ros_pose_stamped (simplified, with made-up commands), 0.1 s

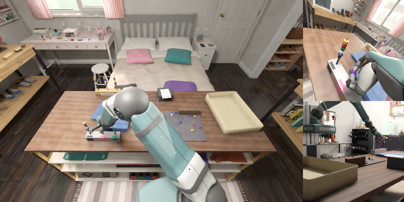R 507 427 934, -9 24 -97, 94 35 0, 4, tips 18 33 107, 19 58 108, 7 45 64. Base. Head -8 47. Camera -7 162 1680, 69 -10 -71, -14 -99 0
pose: {position: {x: 0.5070, y: 0.4269, z: 0.9342}, orientation: {x: -0.564, y: -0.816, z: -0.073, w: 0.106}}
gripper: {position: 0.0036}
thumb: {thumb_x: 0.0179, thumb_y: 0.0330, thumb_z: 0.1067}
index: {index_x: 0.0186, index_y: 0.0583, index_z: 0.1082}
middle: {middle_x: 0.0068, middle_y: 0.0448, middle_z: 0.0644}
base: {forward: 0.0000, left: 0.0000, turn_left: 0.000}
head: {pan: -0.140, tilt: 0.812}

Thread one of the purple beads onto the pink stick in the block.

pose: {position: {x: 0.5075, y: 0.4270, z: 0.9350}, orientation: {x: -0.563, y: -0.816, z: -0.073, w: 0.107}}
gripper: {position: 0.0000}
thumb: {thumb_x: 0.0182, thumb_y: 0.0353, thumb_z: 0.1054}
index: {index_x: 0.0186, index_y: 0.0563, index_z: 0.1076}
middle: {middle_x: 0.0068, middle_y: 0.0448, middle_z: 0.0645}
